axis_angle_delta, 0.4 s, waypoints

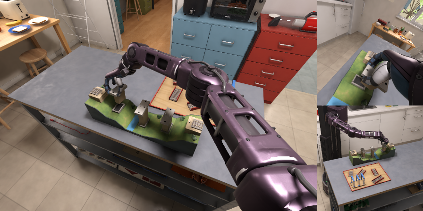R 605 64 163, -24 18 -95, 58 82 0, 29, tips 13 18 104, 20 61 105, 6 59 105, -9 35 47, -18 35 43. Base. Head -12 49. Camera 128 -18 603, 64 -14 -76, -21 -98 0

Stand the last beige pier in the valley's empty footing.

position: 0.0 0.0 -1.2; rotation: -0.99 -0.02 0.10 0.5; gripper: 1.4; thumb: 0.4 2.1 -0.6; index: -0.2 -1.3 -0.3; middle: 0.0 -0.9 -0.3; ring: 0.0 0.1 -0.1; little: 0.0 0.0 0.0
base: 0.0 0.0 0.0
head: -0.1 0.0
